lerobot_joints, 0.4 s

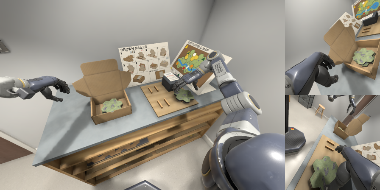R joints 56 82 -57 33 98 -110 -100, 502 -468 938, 1 5 -100, 14 99 5, 96, tips 15 -30 112, 21 123 113, 4 124 114, -13 123 111, -27 113 95. L joints 51 73 -51 96 73 -77 -1, 563 201 1054, 22 -14 -97, -81 53 -26, 28, tips 15 -25 124, 21 -69 125, 4 -68 125, -12 -69 121, -27 -71 109. Torso joints 512. Base. Head -19 43. Camera 112 -28 1379, 69 -24 -68, -33 -94 0
{"right_j1.pos": 56.4, "right_j2.pos": 81.8, "right_j3.pos": -57.4, "right_j4.pos": 32.7, "right_j5.pos": 97.9, "right_j6.pos": -110.4, "right_j7.pos": -99.8, "right_grip.pos": 100, "right_thumb_x.pos": 15.2, "right_thumb_y.pos": -29.9, "right_thumb_z.pos": 112.4, "right_index_x.pos": 20.8, "right_index_y.pos": 122.6, "right_index_z.pos": 113.2, "right_middle_x.pos": 4.2, "right_middle_y.pos": 123.5, "right_middle_z.pos": 114.4, "right_ring_x.pos": -12.5, "right_ring_y.pos": 123.5, "right_ring_z.pos": 110.6, "right_little_x.pos": -27.2, "right_little_y.pos": 113.5, "right_little_z.pos": 95.4, "left_j1.pos": 51.2, "left_j2.pos": 73.0, "left_j3.pos": -50.9, "left_j4.pos": 95.6, "left_j5.pos": 73.0, "left_j6.pos": -76.7, "left_j7.pos": -0.9, "left_grip.pos": 29, "left_thumb_x.pos": 14.9, "left_thumb_y.pos": -25.3, "left_thumb_z.pos": 124.2, "left_index_x.pos": 21.1, "left_index_y.pos": -68.6, "left_index_z.pos": 125.4, "left_middle_x.pos": 4.4, "left_middle_y.pos": -67.8, "left_middle_z.pos": 124.8, "left_ring_x.pos": -12.5, "left_ring_y.pos": -68.6, "left_ring_z.pos": 121.5, "left_little_x.pos": -27.4, "left_little_y.pos": -70.9, "left_little_z.pos": 109.2, "t1.pos": 511.9, "forward.pos": 0.0, "left.pos": 0.0, "turn_left.pos": 0.0, "pan.pos": -19.5, "tilt.pos": 42.7}

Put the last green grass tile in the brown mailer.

{"right_j1.pos": 56.2, "right_j2.pos": 79.4, "right_j3.pos": -60.4, "right_j4.pos": 30.5, "right_j5.pos": 97.9, "right_j6.pos": -107.5, "right_j7.pos": -103.6, "right_grip.pos": 100, "right_thumb_x.pos": 15.1, "right_thumb_y.pos": -29.9, "right_thumb_z.pos": 112.3, "right_index_x.pos": 20.7, "right_index_y.pos": 123.3, "right_index_z.pos": 112.9, "right_middle_x.pos": 4.2, "right_middle_y.pos": 123.7, "right_middle_z.pos": 114.3, "right_ring_x.pos": -12.4, "right_ring_y.pos": 124.3, "right_ring_z.pos": 110.0, "right_little_x.pos": -28.2, "right_little_y.pos": 117.5, "right_little_z.pos": 92.4, "left_j1.pos": 51.2, "left_j2.pos": 72.9, "left_j3.pos": -50.9, "left_j4.pos": 95.6, "left_j5.pos": 73.0, "left_j6.pos": -76.7, "left_j7.pos": -1.0, "left_grip.pos": 29, "left_thumb_x.pos": 15.1, "left_thumb_y.pos": -25.6, "left_thumb_z.pos": 124.2, "left_index_x.pos": 21.1, "left_index_y.pos": -67.8, "left_index_z.pos": 125.1, "left_middle_x.pos": 4.4, "left_middle_y.pos": -68.0, "left_middle_z.pos": 124.9, "left_ring_x.pos": -12.5, "left_ring_y.pos": -68.6, "left_ring_z.pos": 121.5, "left_little_x.pos": -27.3, "left_little_y.pos": -70.7, "left_little_z.pos": 109.1, "t1.pos": 512.1, "forward.pos": -0.1, "left.pos": 0.2, "turn_left.pos": 0.0, "pan.pos": -19.4, "tilt.pos": 42.7}
